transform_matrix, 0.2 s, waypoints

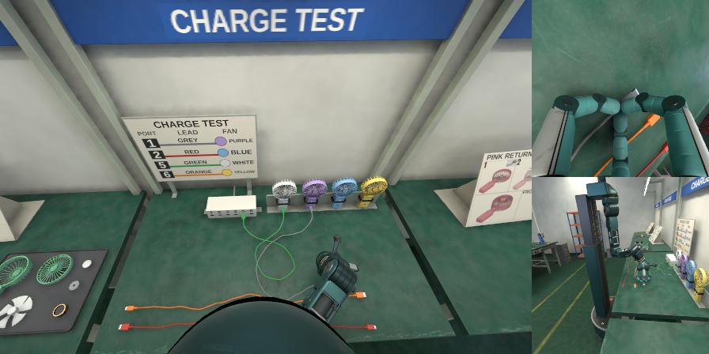R 329 -280 5, 2 -52 -85, -84 -47 26, 5, tips 0 -10 137, 9 5 137, -10 6 137. Base. Head -3 48. Camera 108 -4 770, 67 -4 -74, -6 -100 0
matrix: 0.538 -0.843 0.021 0.329 -0.714 -0.469 -0.520 -0.280 0.448 0.265 -0.854 0.005; gripper: 0.005; thumb: 0.000 -0.010 0.137; index: 0.009 0.005 0.137; middle: -0.010 0.006 0.137
base: 0.000 0.000 0.000
head: -0.057 0.835

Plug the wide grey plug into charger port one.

matrix: 0.535 -0.845 0.024 0.330 -0.715 -0.467 -0.520 -0.280 0.451 0.261 -0.854 0.002; gripper: 0.000; thumb: 0.000 -0.005 0.135; index: 0.005 0.002 0.135; middle: -0.006 0.004 0.134
